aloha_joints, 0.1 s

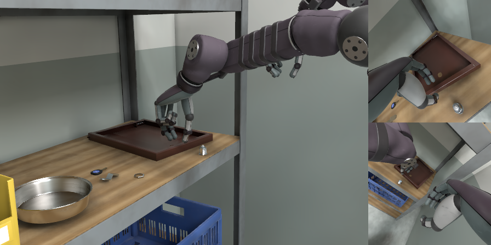R joints -60 6 -19 101 -41 61 51, 521 -49 205, 0 0 -100, 100 0 0, 29, tips 15 20 139, 21 64 140, 4 64 140, -12 66 136, -27 68 121. L joints -13 34 6 79 -38 40 25, 742 121 46, 0 0 -100, -99 16 0, 30, tips 15 -20 139, 24 -64 141, 7 -65 140, -9 -32 70, -22 -32 62. Torso joints 371. Camera 179 945 341, 53 -81 -25, -84 -55 -2
[-0.228, 0.592, 0.099, 1.377, -0.669, 0.700, 0.435, 0.26, 0.015, -0.020, 0.139, 0.024, -0.064, 0.141, 0.007, -0.065, 0.140, -0.009, -0.032, 0.070, -0.022, -0.032, 0.062, -1.050, 0.101, -0.330, 1.768, -0.720, 1.068, 0.898, 0.26, 0.015, 0.020, 0.139, 0.021, 0.064, 0.140, 0.004, 0.064, 0.140, -0.012, 0.066, 0.136, -0.027, 0.068, 0.121, 0.371]

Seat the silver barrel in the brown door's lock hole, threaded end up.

[-0.216, 0.596, 0.108, 1.390, -0.688, 0.685, 0.450, 0.26, 0.015, -0.021, 0.139, 0.024, -0.064, 0.141, 0.007, -0.065, 0.140, -0.009, -0.033, 0.069, -0.022, -0.032, 0.062, -1.049, 0.102, -0.331, 1.766, -0.719, 1.068, 0.897, 0.26, 0.015, 0.019, 0.139, 0.021, 0.064, 0.140, 0.004, 0.064, 0.140, -0.013, 0.066, 0.136, -0.027, 0.069, 0.121, 0.371]
